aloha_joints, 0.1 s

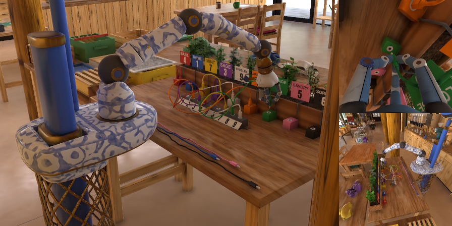R joints 11 59 -13 62 23 45 -31, 710 -173 911, 30 1 -96, 96 0 30, 6, tips 0 -14 144, 8 4 145, -9 5 145. Torso joints 577. Base. Camera -515 -1207 1505, 52 77 -38, 82 -57 -4
[0.184, 1.026, -0.224, 1.087, 0.407, 0.789, -0.533, 0.04, 0.000, -0.014, 0.144, 0.008, 0.004, 0.145, -0.009, 0.005, 0.145, 0.577, 0.000, 0.000, 0.000]

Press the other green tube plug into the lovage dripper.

[0.183, 1.023, -0.222, 1.098, 0.408, 0.780, -0.536, 0.26, 0.000, 0.014, 0.124, -0.028, -0.016, 0.108, 0.027, -0.016, 0.108, 0.577, 0.000, 0.000, 0.000]
